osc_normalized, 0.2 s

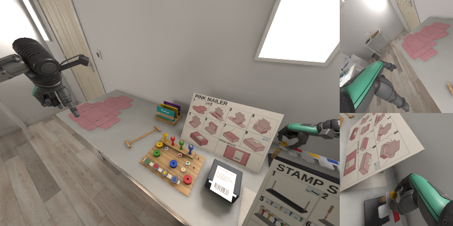R 561 -471 130, 0 1 -100, 90 44 0, 19, tips 15 24 124, 15 70 125, 7 44 74, -10 41 65, -21 39 59. L 427 452 328, 1 0 -100, -42 -91 -1, 96, tips 15 12 123, 24 -106 124, 6 -107 125, -10 -40 66, -21 -39 59. Base. Head 9 31. Camera 121 13 570, 80 13 -58, 15 -99 -1

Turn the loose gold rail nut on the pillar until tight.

[0.000, 0.002, 0.000, -0.003, 0.003, 0.457, 0.62, 0.000, 0.000, 0.000, 0.000, 0.000, 0.000, 0.000, 0.000, 0.000, 0.000, 0.000, 0.000, 0.000, 0.000, 0.000, 0.000, 0.000, 0.000, 0.000, 0.000, 0.000, -1.00, 0.000, 0.000, 0.000, 0.000, 0.000, 0.000, 0.000, 0.000, 0.000, 0.000, 0.000, 0.000, 0.000, 0.000, 0.000, 0.000, 0.000, 0.000, 0.000, 0.000]
